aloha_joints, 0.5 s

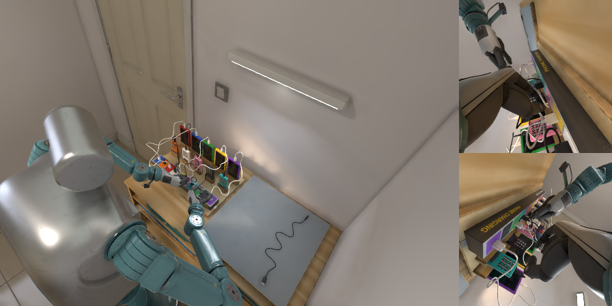R joints 31 47 -65 124 -30 -30 -9, 475 -90 932, 97 1 -22, -1 100 -1, 11, tips 18 28 106, 18 66 108, 6 43 74. L joints 59 43 -96 114 -30 -37 25, 486 60 876, 88 -3 -48, -3 99 -11, 3, tips 15 -34 124, 16 -59 126, 6 -45 63. Torso joints 318. Base. Camera -15 -521 1843, 58 39 -71, 63 -77 9
[1.021, 0.749, -1.683, 1.998, -0.527, -0.639, 0.435, 0.03, 0.015, -0.034, 0.124, 0.016, -0.059, 0.126, 0.006, -0.045, 0.063, 0.541, 0.827, -1.140, 2.163, -0.521, -0.526, -0.153, 0.12, 0.018, 0.028, 0.106, 0.018, 0.066, 0.108, 0.006, 0.043, 0.074, 0.318, 0.000, 0.000, 0.000]

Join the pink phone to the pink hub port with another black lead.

[1.004, 0.744, -1.676, 1.985, -0.550, -0.631, 0.449, 0.00, 0.018, -0.060, 0.113, 0.020, -0.033, 0.114, 0.006, -0.045, 0.064, 0.542, 0.827, -1.140, 2.163, -0.520, -0.527, -0.153, 0.12, 0.018, 0.028, 0.106, 0.018, 0.066, 0.108, 0.006, 0.044, 0.074, 0.318, 0.000, 0.000, 0.000]
